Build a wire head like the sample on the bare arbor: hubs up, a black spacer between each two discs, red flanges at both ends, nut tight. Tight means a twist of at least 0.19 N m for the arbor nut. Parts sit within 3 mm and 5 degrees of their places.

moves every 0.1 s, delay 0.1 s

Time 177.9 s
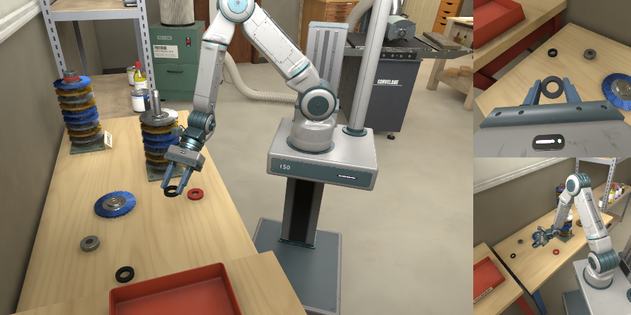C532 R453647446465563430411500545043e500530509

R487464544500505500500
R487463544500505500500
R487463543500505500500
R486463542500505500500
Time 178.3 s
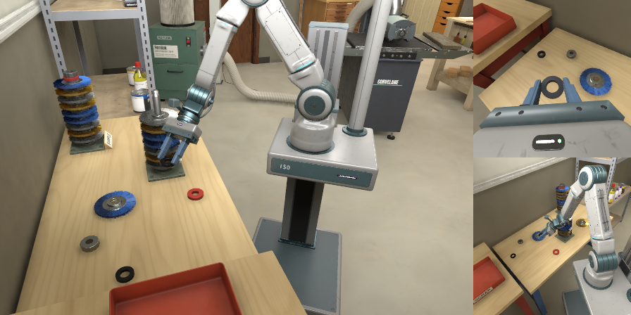C532 R448633464461563433414500550043e514520517

R486463542499506500500
R486462542500506500500
R487462543500505500500
R486463542500505500500
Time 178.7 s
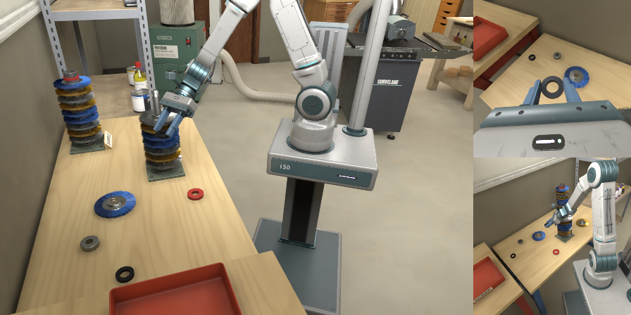C532 R443618481456563436418501557043e525514518

R486464543500505500500
R486464543500505500500
R486466545500504500500
R485471547500504500500
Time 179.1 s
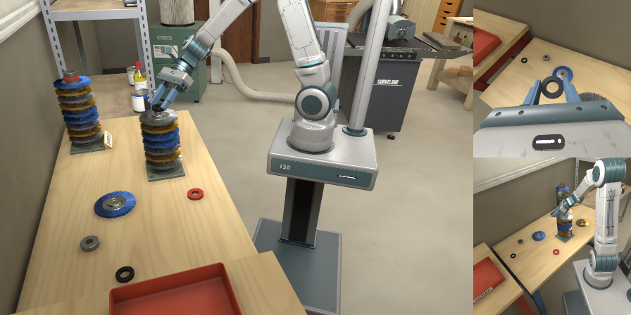C532 R437603498452563439422501562043e532511518

R484481548501504500500e497504514
R485491547501505500500
R488500536
R492504524500502500500
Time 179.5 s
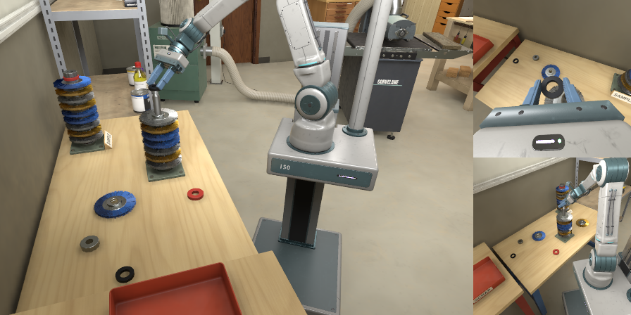C532 R432595514449564442425500566043e531512523

R496504510
hold
hold
hold
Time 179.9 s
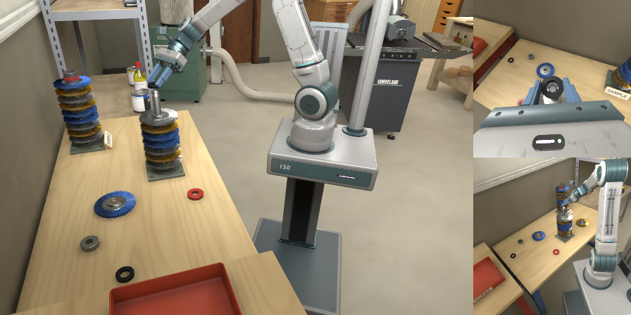C532 R429596523448564443427501568043e529514525

hold
R500503500
R500507499
R500512499
R500515499
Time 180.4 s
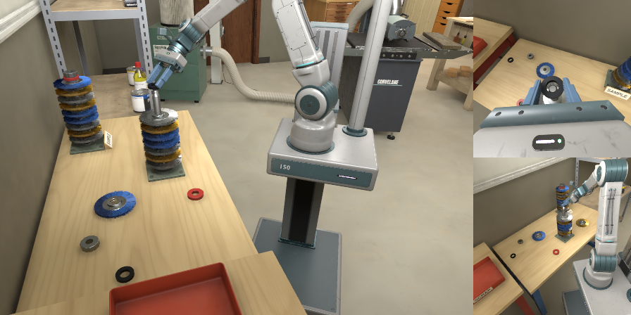C532 R429597523448564444427500568043e528514526

R500519500
R500522500
R500528500
R500531500
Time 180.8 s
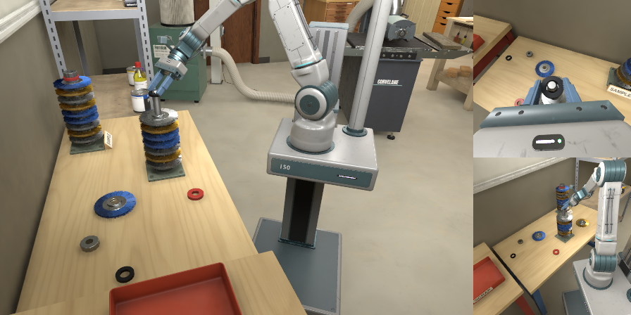C532 R429605523448564444427500568043e525516528

R500531500
R500528500
R500522500
R500516500500501500527
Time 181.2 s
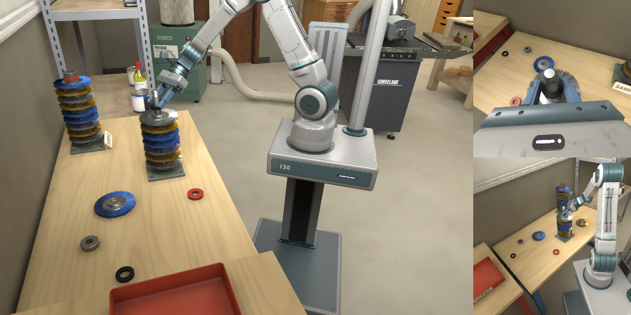C532 R429617523448564444427500568043e520520531

R500507500
hold
hold
hold
